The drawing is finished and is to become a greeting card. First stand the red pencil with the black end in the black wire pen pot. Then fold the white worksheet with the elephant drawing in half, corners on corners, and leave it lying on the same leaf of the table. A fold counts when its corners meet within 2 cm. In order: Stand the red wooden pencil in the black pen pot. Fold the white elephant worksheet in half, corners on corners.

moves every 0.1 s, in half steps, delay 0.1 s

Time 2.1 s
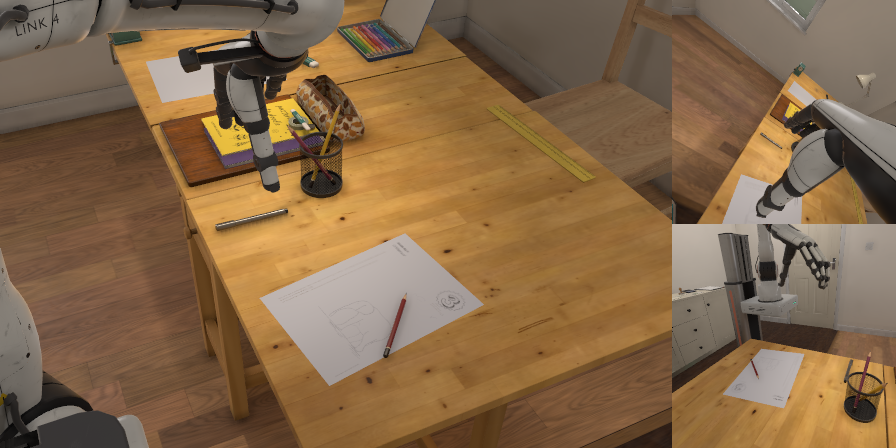C540 R476635461501600500459500591136t521485675i530648677m506649678r482650673l460647646e438543350

hold
R500498500i499500500m500498500
Ri497500500m500473498r500485502l500497502
Ri494500500m501437479r501441491l502469509
Ri493500499m502423446r502417458l509424494
Rm503446439r503431425l510414454
Rm502478458r502469435l506447436
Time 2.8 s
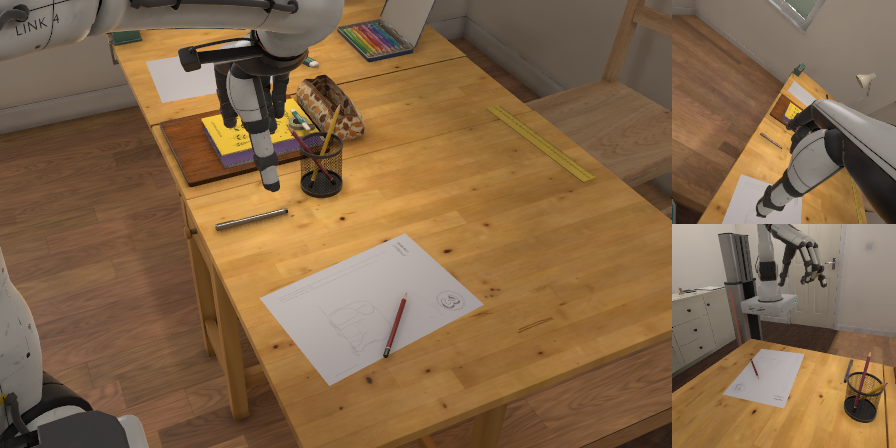C540 R476635461501600500459500591103t521484675i523645677m507572639r484572645l466587649e438543350

Rm501496484l501487452
Rm500499491r501500492l499502479
Ri500501500r501500497l501501492
R502504498498500494500t500506501i500496500
R506512498496502484500t500511501i500490500
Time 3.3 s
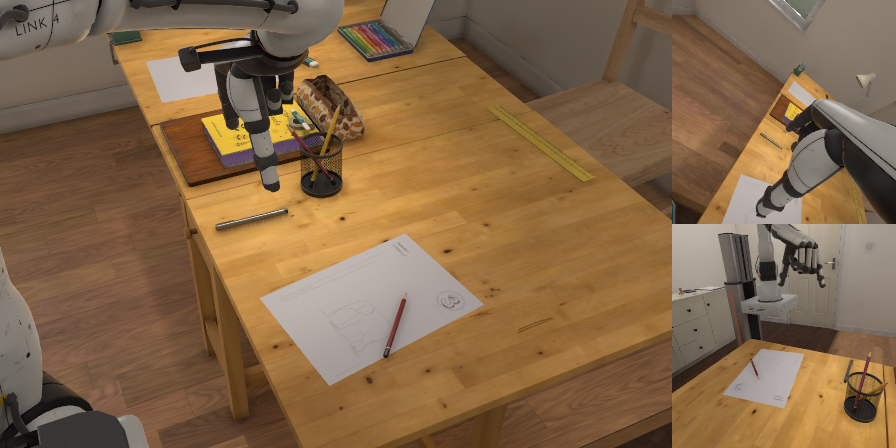C540 R477635461501600500459500591097t521485675i522643678m508562606r486557594l469555586e438543350

R510520500494504476500t500513501i500488500
R512524500494504468500t500513500i500489500
R516528498496504464500t500512500i500488500
R518530498500504462500t500512500i500488500
R520532496502504462500t500513500i500489500
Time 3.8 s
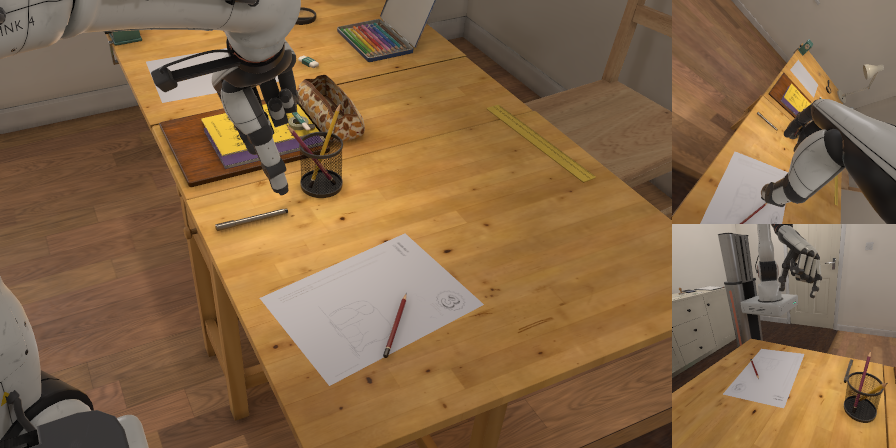C540 R482641460527596495465515592066t522505677i522624678m508562606r486557594l470555585e436542348

R522534496504502464500t500512500i500488494
R524536496508498464500t500510499i500488488
R528538496512496466500t500509494i501488481
R524532496512496474500t500510486i502490485
R518526496510496482500t501508483i502490491
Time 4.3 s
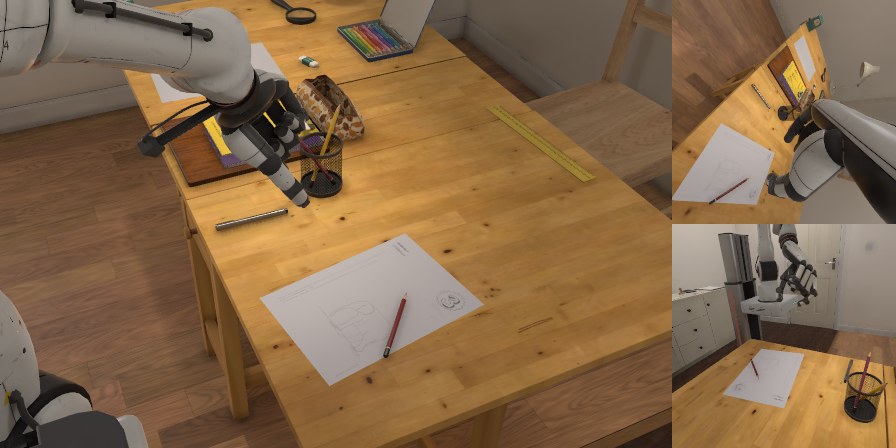C540 R490650460555584500471519594037t522523673i523602661m508562606r486557594l470555585e434542345

R514520496508496486500t500503491i501490497
R516518494508496488500t501506491i500494499
R516518494508496492500t501510495i500495500
R516520496508496494500t502511495
R516520498510496494500t501508499
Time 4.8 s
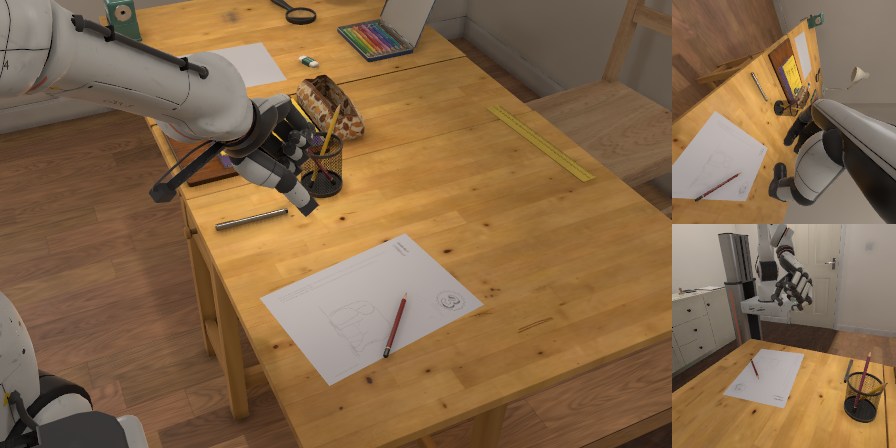C540 R495655460563577508470515594019t523536655i524592657m509561606r486557594l470555585e434542344

R516520496508496496500
R518516494508496496500i500499500
R518518496508496498500t500501500
R520518496508496500500t500497499i500498499m500501500
R520518496508494502500t501501498i501495498m500501498r500501498l500501498
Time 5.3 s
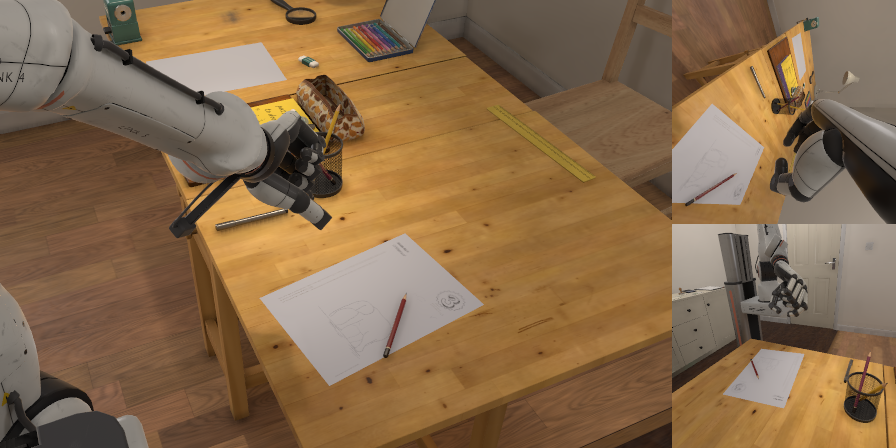C540 R499661460565574516467509594012t524542655i524591657m509561606r486557594l470555585e436542347

R520516496508494504500t501500500i500499500m500501500r500501500l500500499
R518518496508494506500t500504500i500498500m500500499r500501500l500500499
R526524496508492510500t500501501i500502501m500500501r500500501l500500501
R536534496512488516500i500501500
R544540496512486522500
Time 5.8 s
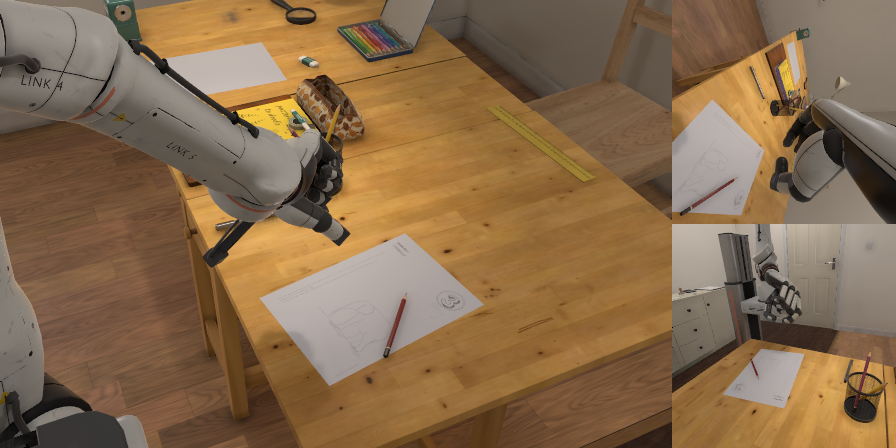C540 R505667459558577526460499591011t524544654i525589657m509562605r486557593l469555584e440543352

R548542496510482528500
R546538496506480530500
R544536496502478530500
R540534498498476528500
R538532500496474524500
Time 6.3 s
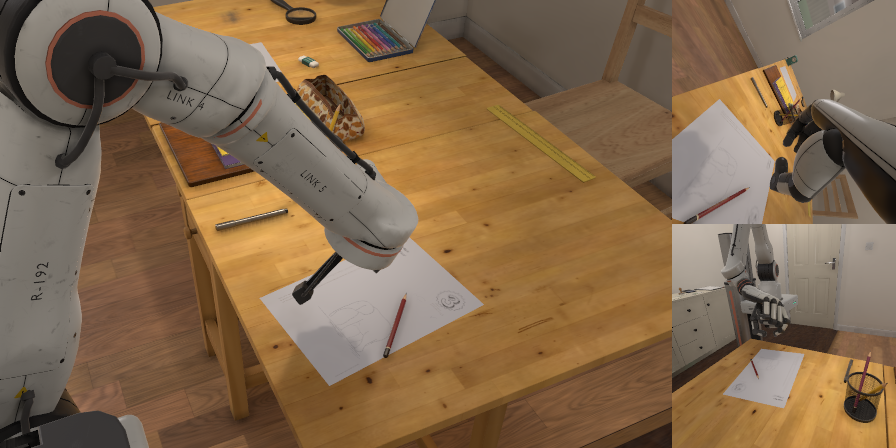C540 R516678459530587540445481582012t525543655i525590657m509562605r486557593l469556585e460549365

R536528500492472520500
R534528500490470518500
R532526502488468514500
R528524504484468508500
R526522506482468504500
